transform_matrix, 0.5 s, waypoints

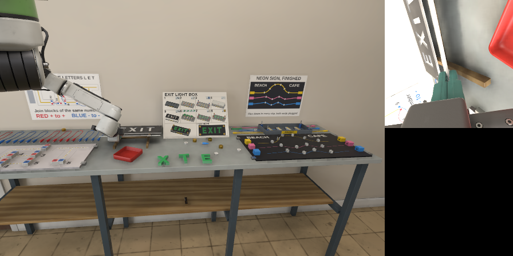R 876 -84 74, 83 -1 -56, -56 0 -83, 4. Base. Camera -220 -358 537, 93 -11 -36, -11 -99 2
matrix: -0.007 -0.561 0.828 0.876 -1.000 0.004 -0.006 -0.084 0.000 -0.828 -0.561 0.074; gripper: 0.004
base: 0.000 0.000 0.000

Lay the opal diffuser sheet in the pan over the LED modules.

matrix: -0.007 -0.575 0.818 0.882 -1.000 0.001 -0.007 -0.092 0.003 -0.818 -0.575 0.138; gripper: 0.000
